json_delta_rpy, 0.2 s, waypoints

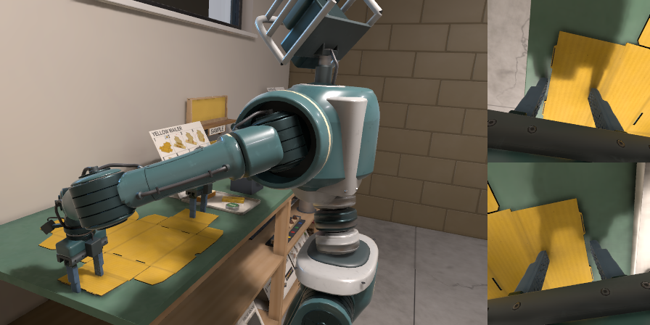R 496 -259 15, 0 7 -100, -1 -100 -7, 63. L 499 259 16, -1 -9 -100, 0 -100 9, 62. Base. Camera -160 870 526, 38 -89 -24, -91 -40 5

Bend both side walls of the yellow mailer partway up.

{"right": {"position": {"x": -0.4, "y": 2.9, "z": 0.0}}, "left": {"position": {"x": 0.2, "y": -2.2, "z": 0.0}}}
